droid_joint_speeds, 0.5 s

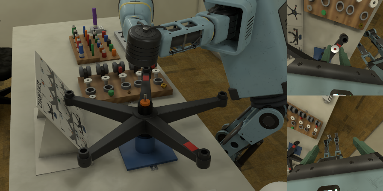R joints 140 35 -73 101 -60 115 -103, 402 -159 454, 0 0 -100, 0 -100 0, 110. L joints 114 74 -80 134 98 -97 22, 349 312 229, 0 -1 -100, -63 -77 1, 26. Torso joints 432. Base. Camera -319 1386 803, 44 -73 -52, -86 -51 0

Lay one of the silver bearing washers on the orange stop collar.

[0.00, 0.00, 0.00, 0.00, 0.00, 0.00, 0.00, 0.00, 0.01, 0.87, 0.07, 0.15, 0.07, -0.05, -0.76, 0.87, 0.001, 0.000, 0.000, 0.000]
